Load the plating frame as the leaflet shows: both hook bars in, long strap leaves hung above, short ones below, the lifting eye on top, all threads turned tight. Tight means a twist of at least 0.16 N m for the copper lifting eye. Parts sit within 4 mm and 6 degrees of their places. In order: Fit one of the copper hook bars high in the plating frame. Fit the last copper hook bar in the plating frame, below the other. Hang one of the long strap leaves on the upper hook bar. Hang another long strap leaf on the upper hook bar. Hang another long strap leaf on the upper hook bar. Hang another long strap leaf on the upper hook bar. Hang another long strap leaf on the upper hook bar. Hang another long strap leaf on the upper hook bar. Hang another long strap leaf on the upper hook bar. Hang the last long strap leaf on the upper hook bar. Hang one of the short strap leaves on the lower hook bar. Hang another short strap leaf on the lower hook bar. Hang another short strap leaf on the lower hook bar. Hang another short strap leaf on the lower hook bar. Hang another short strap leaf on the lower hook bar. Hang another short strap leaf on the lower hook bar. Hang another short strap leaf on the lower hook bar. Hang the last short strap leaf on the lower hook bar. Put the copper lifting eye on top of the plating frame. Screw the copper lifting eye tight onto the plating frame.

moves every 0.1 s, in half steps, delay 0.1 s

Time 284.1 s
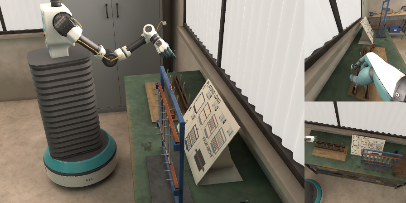C530 R528672702567574505509498400008t515531625i515564625m507544567r490541560l478541554e425678711

R450424431500500485500
R451434419501500484500
R453440413501500484500
R452440408501500482500
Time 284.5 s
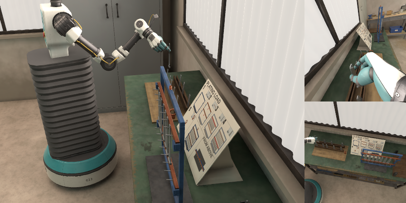C530 R519658688574567505509498400008t515531625i515564625m507544567r490541560l478541554e424682703

R454440411501500482500
R456444416501500482500
R462452432502500486500
R473464452501500490500
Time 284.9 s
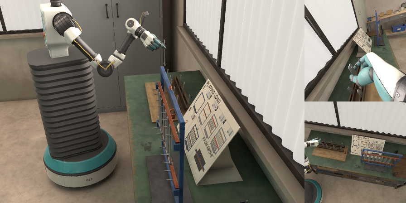C530 R511647671582557507509498400008t515531625i515564625m507544567r490541560l478541554e422684681

R483476472500500494500
R491486489
hold
hold
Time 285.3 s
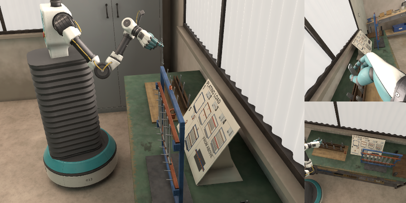C530 R508644665584554507509498400008t515531625i515564625m507544567r490541560l478541554e421682669

hold
hold
B499499500
B498497500
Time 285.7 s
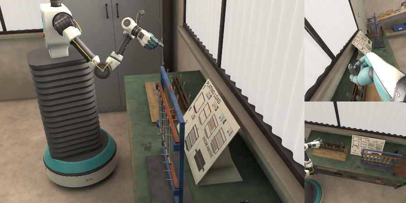C530 R508644665584554507509498400008t515531625i515564625m507544567r490541560l478541554e421682669

B496494500
B494491500
B492488500
B491486500
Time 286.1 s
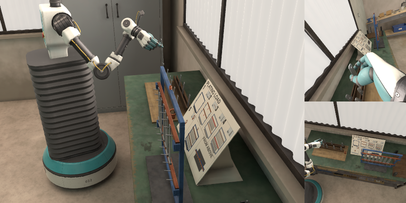C530 R508644662584554507509498400008t515531625i515564625m507544567r490541560l478541554e420682665

R498496501 B489484500
B488482500
B486479500
B485477500
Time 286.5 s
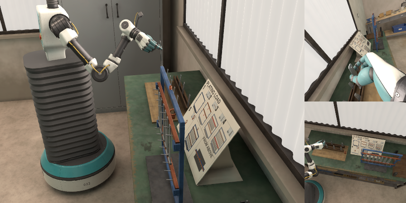C530 R506644654584554507509498400008t515531625i515564625m507544567r490541560l478541554e419682658

B484475500
B482473500
B480470500
B479469500
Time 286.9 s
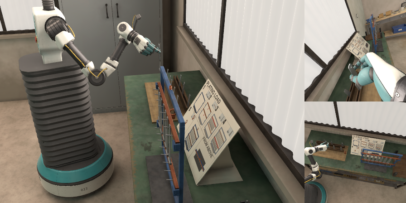C530 R503644641584554507509498400008t515531625i515564625m507544567r490541560l478541554e416682645

B478467500
B477466501
B476464501
B476463500
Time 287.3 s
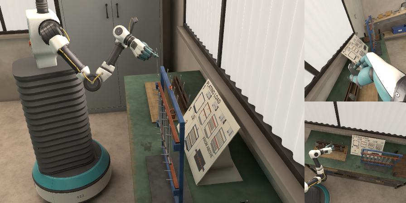C530 R500644624584554507509498400008t515531625i515564625m507544567r490541560l478541554e413682629

B475462500
B474460500
B473459500
B472458500
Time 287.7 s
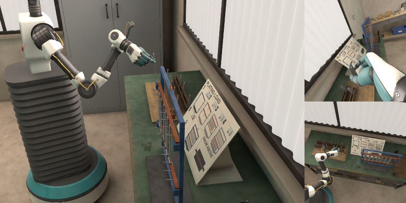C530 R497644607584554507509498400008t515531625i515564625m507544567r490541560l478541554e409682610

B472458500
B471457500
B471457500
B472458500
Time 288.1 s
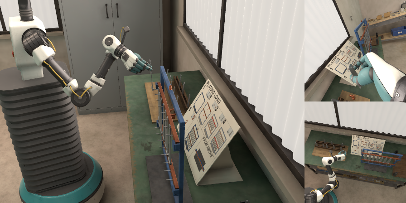C530 R492644583584554507509498400008t515531625i515564625m507544567r490541560l478541554e404682589

B472457500
B471457500
B471457501
B472457501
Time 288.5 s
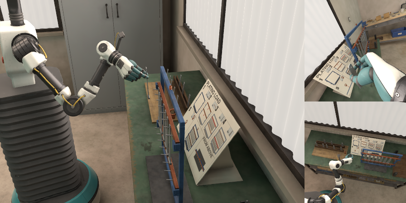C530 R487644562584554507509498400008t515531625i515564625m507544567r490541560l478541554e400682568

B472458500
B473459500
R497496503 B474460500
B474461500
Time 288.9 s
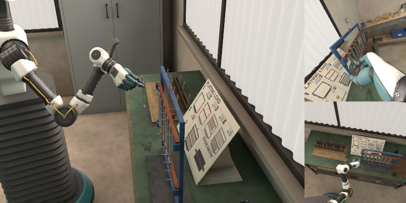C530 R483644541584554507510498400008t515531625i515564625m507544567r490541560l478541554e396682547

B475463500
B475463500
B477465500
B477466500
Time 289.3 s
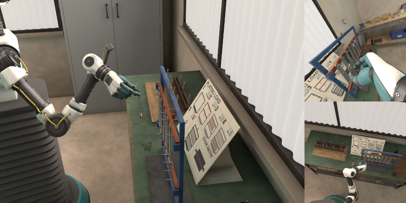C530 R479644522584554507510498400008t515531625i515564625m507544567r490541560l478541554e392682528

B478468500
B480470500
B482471500
B483473500
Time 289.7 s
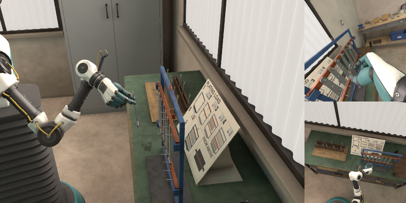C530 R476644506584554507510498400008t515531625i515564625m507544567r490541560l478541554e389682511

B484475500
Rt500505498i501494498r499501499l500500499 B485478500
B487481500
B488483500
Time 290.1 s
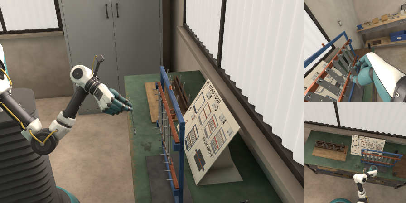C530 R474644494584554507510498400008t515531624i516564625m507544567r490542559l478541554e386682499

B490485500
B492487501
B493490501
B495492500
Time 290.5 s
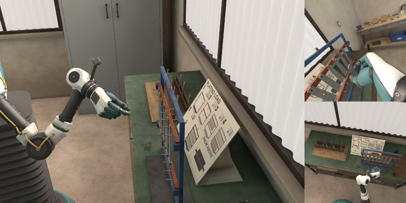C530 R472644487584554507510498400008t515530624i516563625m507544567r490542559l478541554e385682491

B497495499
hold
hold
Rt501506499i500496499
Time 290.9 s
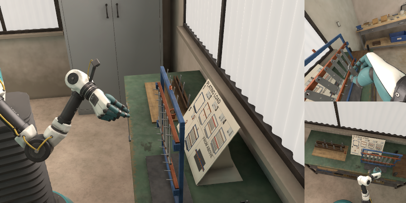C530 R472644485584554507510498400008t514530624i516563625m507544567r490542559l478541554e384682488

hold
hold
hold
hold
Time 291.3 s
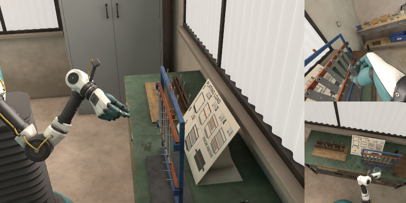C530 R472644485584554507510498400008t515531624i515564625m507544567r490542559l478541554e384682488

hold
R510496482
R523496459
R537496434499500502500
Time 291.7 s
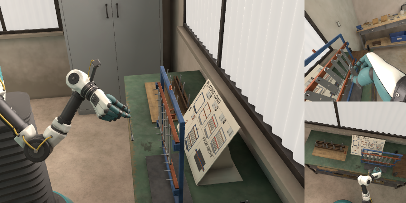C530 R473644483584554507509498400008t515531624i515564625m507544567r490542559l478541554e384681487

R544496421
R551496415
R551496415499500502500
R551494415
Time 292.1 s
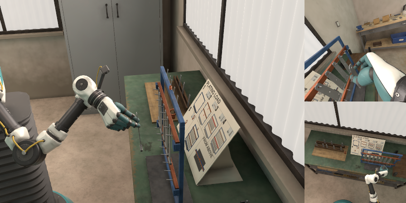C530 R483644467583555507510498400008t515531624i515564625m507544567r490542559l478541554e383672469

R551494413499502502500
R551494413
R551496419
R549500440500500500500
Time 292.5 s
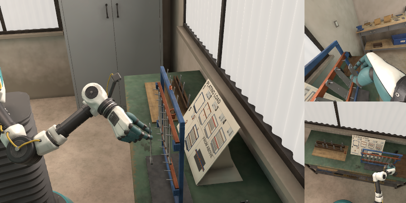C530 R493644450582557506509498400008t515531624i515564625m507544567r490542559l478541554e384663460

R546504466
R532502491
R518498501
hold
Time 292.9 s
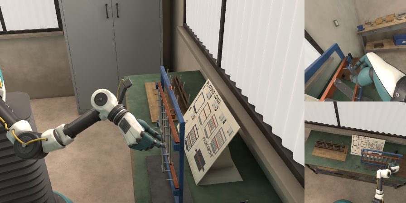C530 R502646444582557507509499400008t515531624i515564625m507544567r490542559l478541554e390661464

hold
hold
hold
hold
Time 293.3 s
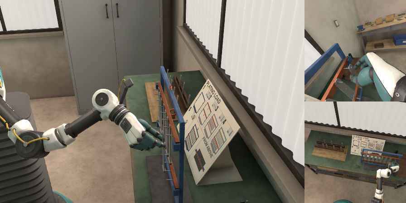C530 R502645444582557507509498400008t515531624i515564625m507544567r490542559l478541554e391661465

R497496503
hold
hold
hold
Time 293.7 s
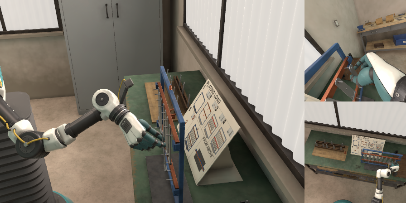C530 R502646444582557506509498400008t515531624i515564625m507544567r490542559l478541554e391661466

R503496503
R509498505
R513498506502500501500
R513498506
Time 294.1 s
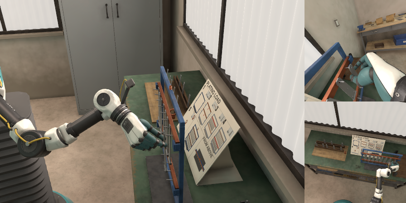C530 R504646444582557507509498400008t515531624i515564625m507544567r490542559l478541554e392661467

R511498503500500500500
R510500503
R506498502
hold
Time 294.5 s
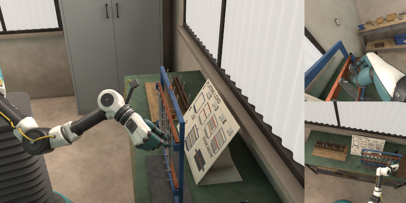C530 R506647445582557507509499400008t515531624i515564625m507544567r490542559l478541554e394661471

hold
hold
R506498502
R516502503
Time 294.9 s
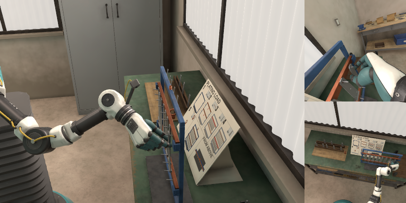C530 R507647445582557507509499400008t515531624i515564625m507544567r490542559l478541554e395661471

R513502504
R505498504
hold
hold
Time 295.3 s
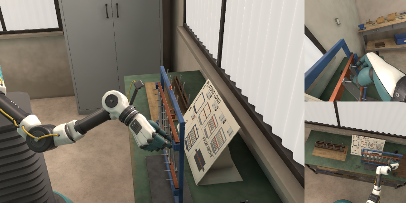C530 R509648445582557507509499400008t515531624i515564625m507544567r490542559l478541554e397660474

Rt501504499i500496499
Rt500501500i500499500
Rt500499500i500501500
Rt500497500i500503500
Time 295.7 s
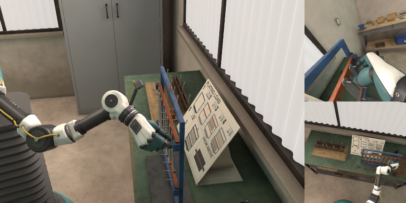C530 R509648445582557507509499400008t515530624i515565625m507544567r490542559l478541554e397660474

Rt500496500i500504500
hold
Rt500496500i500501500m500500502r500500502l500500502
Ri500501500
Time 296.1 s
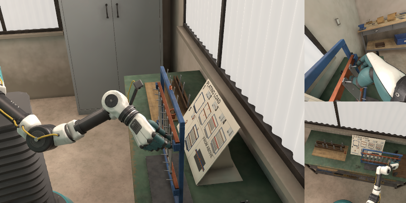C530 R509648445582557507509499400013t514527624i515568625m507544567r490542559l478541554e397660474

Rm500500502
Rr500499501l501499501
R494496500m500500501
R474492496i500502500
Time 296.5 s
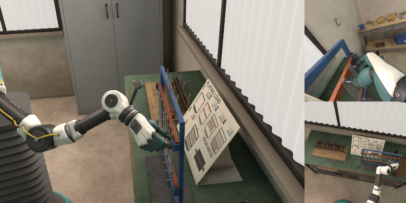C530 R509648445582557507509499400016t514525624i515568625m507543569r490542561l478540556e397660474

R451490496m500500501
R431490500m500500502r500500502l500500502
R425496515499500502500
R439514549m499500502r500500502
